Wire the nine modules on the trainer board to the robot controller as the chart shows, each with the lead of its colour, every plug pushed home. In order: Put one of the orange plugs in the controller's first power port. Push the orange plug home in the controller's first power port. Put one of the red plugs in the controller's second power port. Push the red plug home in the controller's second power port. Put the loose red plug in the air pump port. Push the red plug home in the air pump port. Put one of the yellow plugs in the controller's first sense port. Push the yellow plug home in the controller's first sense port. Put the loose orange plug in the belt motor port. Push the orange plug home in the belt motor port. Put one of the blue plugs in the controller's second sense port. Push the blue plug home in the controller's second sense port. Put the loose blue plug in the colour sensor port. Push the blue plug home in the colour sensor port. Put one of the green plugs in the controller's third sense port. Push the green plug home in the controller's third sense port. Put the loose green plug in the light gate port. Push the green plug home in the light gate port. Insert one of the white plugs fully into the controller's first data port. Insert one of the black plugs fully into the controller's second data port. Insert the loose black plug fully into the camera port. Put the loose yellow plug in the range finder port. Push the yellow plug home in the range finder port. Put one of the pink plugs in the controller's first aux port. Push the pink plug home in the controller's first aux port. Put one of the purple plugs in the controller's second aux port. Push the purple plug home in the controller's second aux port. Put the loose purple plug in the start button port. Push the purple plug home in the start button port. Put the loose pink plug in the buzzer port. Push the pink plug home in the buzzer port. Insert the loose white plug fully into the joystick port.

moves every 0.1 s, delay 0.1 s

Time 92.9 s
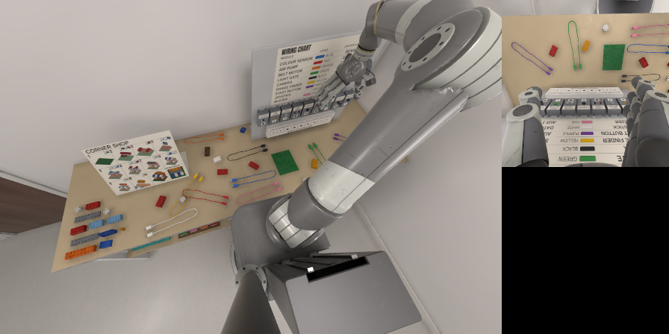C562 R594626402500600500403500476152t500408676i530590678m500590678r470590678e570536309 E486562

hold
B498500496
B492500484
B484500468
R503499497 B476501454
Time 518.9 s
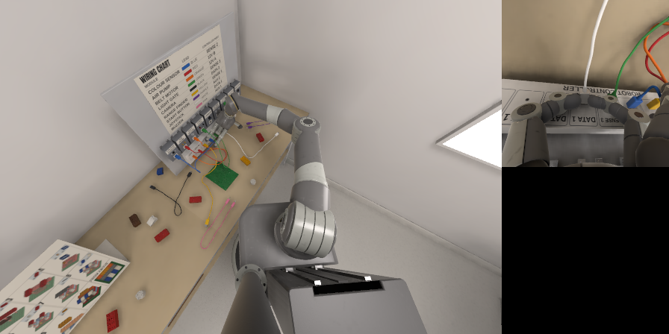C562 R451712431461591513457495410009t500481658i530626655m500514660r470626655e554633360 E496562

hold
R496500499
R496500499
R496500500
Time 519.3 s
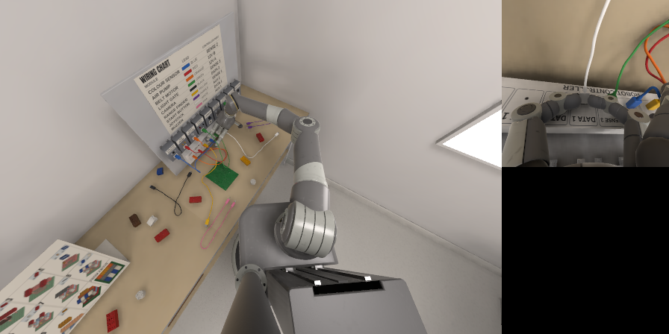C562 R451711431461591512459495409009t500481658i530626655m500514660r470626655e553633361 E496562

hold
hold
hold
R500497497
R504494494
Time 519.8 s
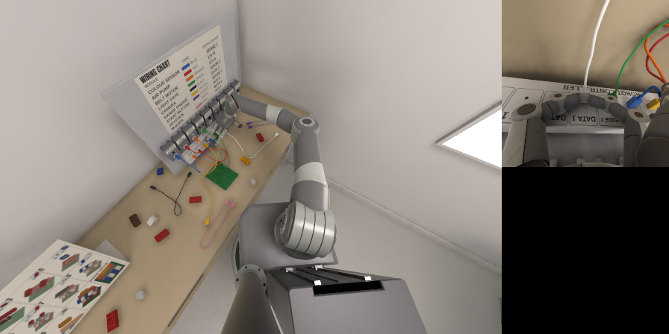C562 R450711431461591512459495409009t500481658i530626655m500514660r470626655e553633361 E496562

R512488491
R519485489500500501500
R525490493500502501500e528498493
R528500499499503501500e525504492
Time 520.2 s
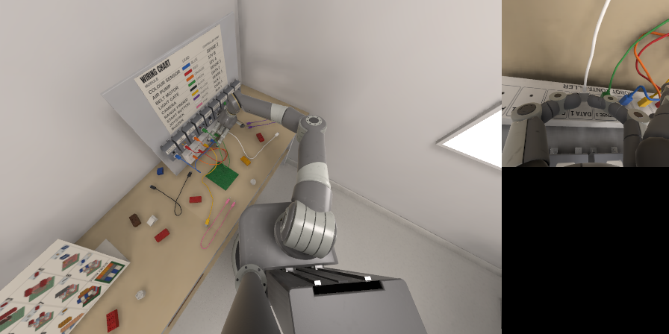C562 R455707428460591513459495409009t500481659i530626655m500513660r470626655e560630360 E496562

R526514506499504502500e519511492
R522526510500504502500e511518493
R515533508500503501500e504521494
R509534506500503501500e499520496
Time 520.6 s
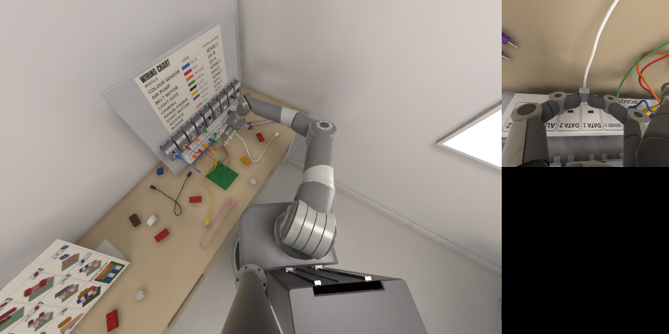C562 R466712430459590515454493411009t500481659i530626655m500513660r470626655e569634356 E496562

R503530503e496518497
R500524501
R500517500
R500512499
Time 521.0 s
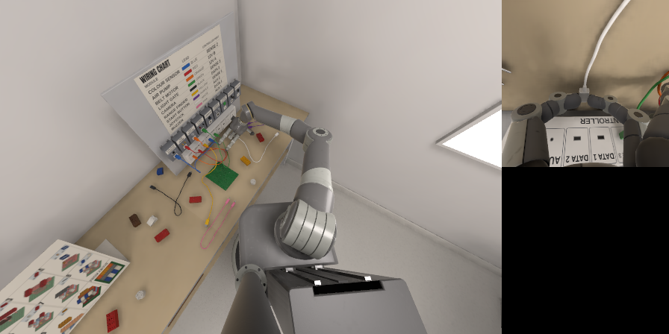C562 R468725431458590515452493412009t500481659i530626655m500513660r470626655e567642354 E496562

R500507500
R500506499
R500506499
hold
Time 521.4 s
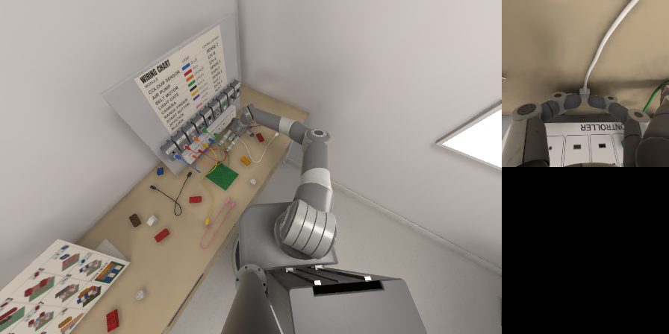C562 R468728432458589516452493412009t500481658i530626655m500514660r470626655e567643355 E496562

hold
Rt500493500i500499502m500510500r500498501
Rt500490500m500513500
Rt500489500m500515500
Rt500495500m500506500
Rm500500501
